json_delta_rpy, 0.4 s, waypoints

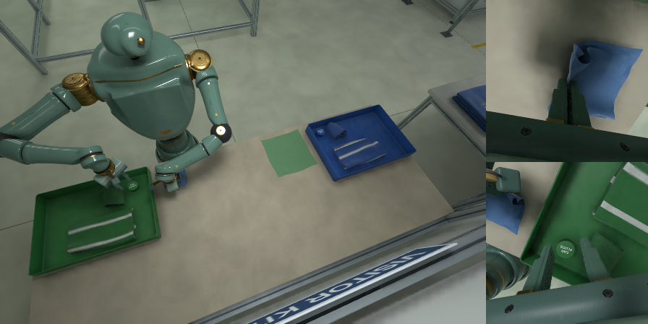R 397 -211 192, 10 9 -99, 64 -77 0, 36. L 403 -29 36, -12 0 -99, -99 0 12, 3. Base. Camera 887 121 1094, -42 19 -89, 33 94 4

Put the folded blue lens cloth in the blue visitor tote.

{"right": {"position": {"x": -0.1, "y": -0.2, "z": -0.2}}, "left": {"position": {"x": -33.2, "y": 13.9, "z": 109.6}, "rotation": {"roll": -0.2, "pitch": 3.7, "yaw": 4.4}}, "base": {"forward": 0.0, "left": 0.2, "turn_left": 0.0}}
